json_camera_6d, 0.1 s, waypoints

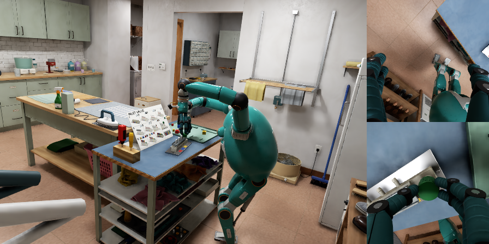R 10 88 2023, -11 93 34, 77 -14 63, 26, tips 0 -23 145, 12 19 146, -12 22 146. L -12 27 1408, -7 95 30, -19 -31 93, 126, tips 0 75 145, 12 -74 147, -12 -74 147. Base. Camera 1597, 7 -95 -29
{"right": {"position": [0.010, 0.088, 2.023], "rotation": [-0.631, -0.330, 0.702, 0.768, -0.138, 0.626], "gripper": 0.026, "thumb": [0.000, -0.023, 0.145], "index": [0.012, 0.019, 0.146], "middle": [-0.012, 0.022, 0.146]}, "left": {"position": [-0.012, 0.027, 1.408], "rotation": [-0.980, -0.012, -0.201, -0.187, -0.308, 0.933], "gripper": 0.126, "thumb": [0.000, 0.075, 0.145], "index": [0.012, -0.074, 0.147], "middle": [-0.012, -0.074, 0.147]}, "base": [0.000, 0.000, 0.000]}

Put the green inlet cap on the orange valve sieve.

{"right": {"position": [0.010, 0.088, 2.024], "rotation": [-0.367, -0.366, 0.855, 0.925, -0.045, 0.377], "gripper": 0.011, "thumb": [0.000, -0.003, 0.138], "index": [0.012, 0.005, 0.141], "middle": [-0.012, 0.006, 0.140]}, "left": {"position": [-0.012, 0.027, 1.408], "rotation": [-0.981, -0.014, -0.196, -0.182, -0.311, 0.933], "gripper": 0.126, "thumb": [0.000, 0.075, 0.145], "index": [0.012, -0.074, 0.147], "middle": [-0.012, -0.074, 0.147]}, "base": [0.000, 0.000, 0.000]}
